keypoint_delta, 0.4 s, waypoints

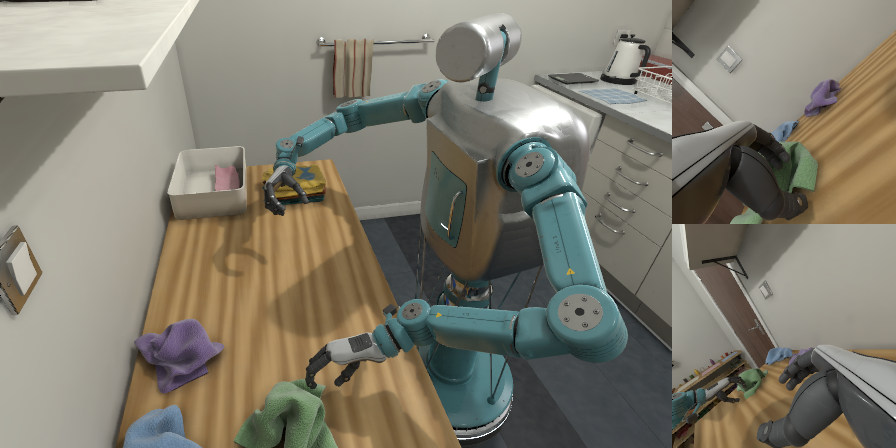R -114 580 948, 58 34 -74, -79 0 -62, 57, tips 15 11 125, 21 83 125, 4 83 125. L -17 729 517, -43 90 -12, 86 45 24, 45, tips 15 -17 125, 21 -77 125, 4 -77 125. Base. Camera 772, 0 56 83, 100 0 0

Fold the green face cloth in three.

R500500500503500503496500497t500500500i500500500m500500500 L486517496489498499484487503t500500500i500500500 B500500500
